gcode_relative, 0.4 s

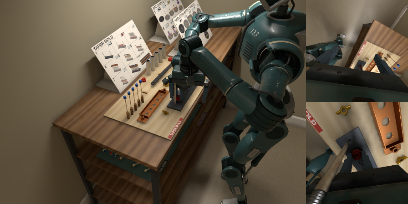R 428 52 912, 0 0 -100, 86 -51 0, 28. L 350 349 1158, 0 0 -100, 100 -7 0, 110. Base. Camera 281 1065 1742, 21 -73 -65, -97 -23 -5

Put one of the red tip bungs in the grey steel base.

T1 G91 G1 X0.8 Y-0.2 Z-7.7 A-0.2 B0.0 C0.0 S18.2
